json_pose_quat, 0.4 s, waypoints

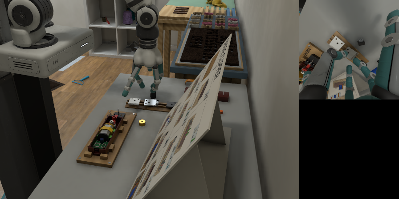R 436 99 879, 0 -1 -100, 100 -3 0, 31, tips 0 -20 147, 113 -37 129, 11 15 147, -18 26 147, -113 -37 129. Base. Camera 770 -790 1364, -30 81 -50, 94 34 0
{"arm": {"position": [0.436, 0.099, 0.879], "rotation": [0.002, 0.717, 0.697, -0.002], "gripper": 0.031, "thumb": [0.000, -0.020, 0.147], "index": [0.113, -0.037, 0.129], "middle": [0.011, 0.015, 0.147], "ring": [-0.018, 0.026, 0.147], "little": [-0.113, -0.037, 0.129]}, "base": [0.000, 0.000, 0.000]}

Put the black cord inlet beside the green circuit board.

{"arm": {"position": [0.441, 0.148, 0.871], "rotation": [0.000, 0.838, 0.546, 0.000], "gripper": 0.014, "thumb": [0.000, -0.009, 0.142], "index": [0.110, -0.036, 0.132], "middle": [0.006, 0.009, 0.143], "ring": [-0.011, 0.015, 0.143], "little": [-0.110, -0.036, 0.132]}}
